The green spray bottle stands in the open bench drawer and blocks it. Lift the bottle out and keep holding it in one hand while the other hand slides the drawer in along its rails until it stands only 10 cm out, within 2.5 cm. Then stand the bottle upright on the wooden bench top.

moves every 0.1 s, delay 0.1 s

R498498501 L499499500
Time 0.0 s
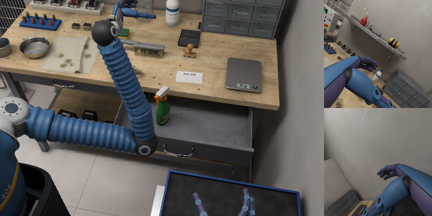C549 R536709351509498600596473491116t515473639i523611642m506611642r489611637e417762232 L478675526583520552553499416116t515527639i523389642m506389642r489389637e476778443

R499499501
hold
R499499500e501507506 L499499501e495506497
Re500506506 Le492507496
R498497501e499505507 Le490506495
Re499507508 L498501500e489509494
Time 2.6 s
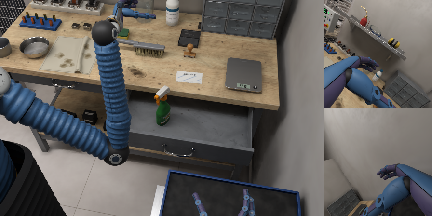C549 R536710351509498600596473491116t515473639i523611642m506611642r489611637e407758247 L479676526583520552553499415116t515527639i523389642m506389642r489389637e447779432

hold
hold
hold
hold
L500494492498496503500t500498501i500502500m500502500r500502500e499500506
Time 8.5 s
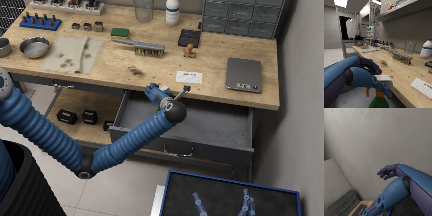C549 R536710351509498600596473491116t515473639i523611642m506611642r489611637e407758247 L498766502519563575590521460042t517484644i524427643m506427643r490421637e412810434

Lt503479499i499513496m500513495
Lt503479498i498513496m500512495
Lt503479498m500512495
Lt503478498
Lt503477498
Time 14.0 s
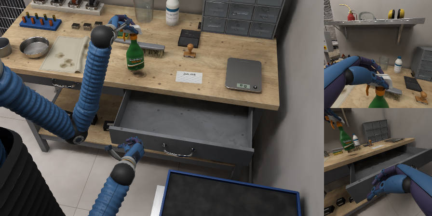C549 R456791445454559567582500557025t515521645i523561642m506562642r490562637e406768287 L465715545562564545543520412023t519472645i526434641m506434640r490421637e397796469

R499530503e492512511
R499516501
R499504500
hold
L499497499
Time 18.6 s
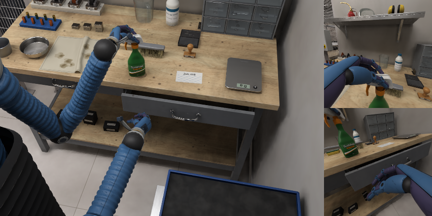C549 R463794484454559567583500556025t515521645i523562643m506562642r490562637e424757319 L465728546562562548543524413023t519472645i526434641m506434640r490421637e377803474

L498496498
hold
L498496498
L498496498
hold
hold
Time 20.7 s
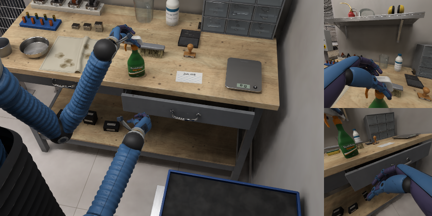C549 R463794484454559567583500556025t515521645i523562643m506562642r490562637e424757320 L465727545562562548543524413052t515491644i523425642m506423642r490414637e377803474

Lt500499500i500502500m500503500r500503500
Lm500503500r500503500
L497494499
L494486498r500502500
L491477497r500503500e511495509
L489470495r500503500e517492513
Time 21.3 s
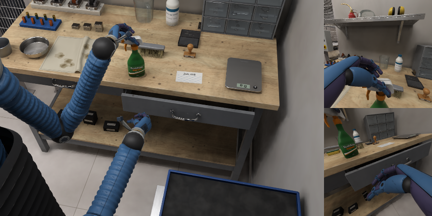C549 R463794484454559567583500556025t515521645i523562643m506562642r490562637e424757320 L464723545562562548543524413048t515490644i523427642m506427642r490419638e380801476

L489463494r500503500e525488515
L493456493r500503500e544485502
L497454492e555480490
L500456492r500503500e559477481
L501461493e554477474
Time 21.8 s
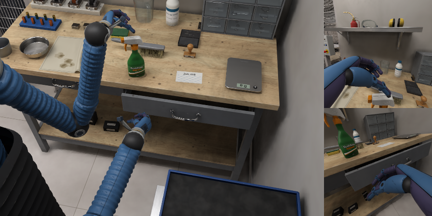C549 R463794484454559567583500556025t515521645i523562643m506562642r490562637e424757319 L461702541562562548543524413048t515490644i523427642m506427642r490424638e404792475

L500468494r500503500e546479471
L500478495e530485478
L499489498r500501500e512494489
Le501501496
hold
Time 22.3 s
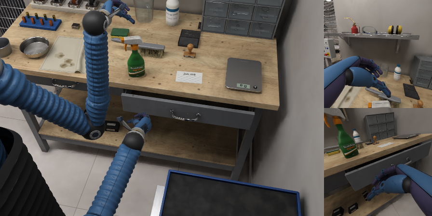C549 R463793484454559567583500556025t515521645i523562643m506562642r490562637e424757320 L462693540562562548543524413048t515490644i523427642m506427642r490427638e418784467

hold
hold
hold
hold
hold
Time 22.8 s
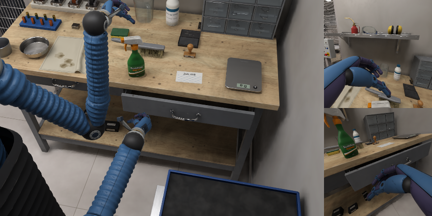C549 R463793483454559567583500556025t515521645i523562643m506562642r490562637e424757319 L462693540562562548543524413048t515490644i523427642m506427642r490427638e418784467

hold
hold
hold
hold
hold
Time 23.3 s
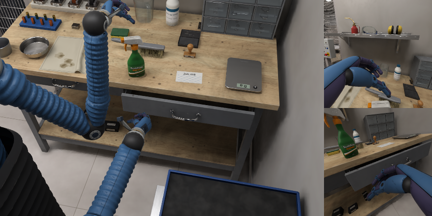C549 R463794483454559567583500556025t515521645i523562643m506562642r490562637e424757319 L462693540562562548543524413048t515490644i523427642m506427642r490427638e418784467

done
